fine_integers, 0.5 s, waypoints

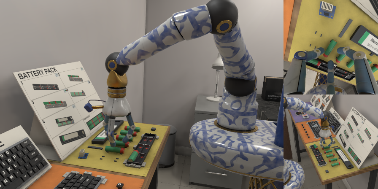R 474 213 44, 0 0 -100, -6 -100 0, 40, tips 0 -28 147, 24 14 146, -24 14 146. Camera 256 968 378, 17 -96 -22, -98 -18 3
47355,21252,4425,31362,-972,54,4028,0,-2817,14669,2440,1404,14650,-2448,1379,14636

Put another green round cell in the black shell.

47165,21123,2652,31378,-720,99,4032,0,-2823,14666,2453,1403,14644,-2458,1380,14630
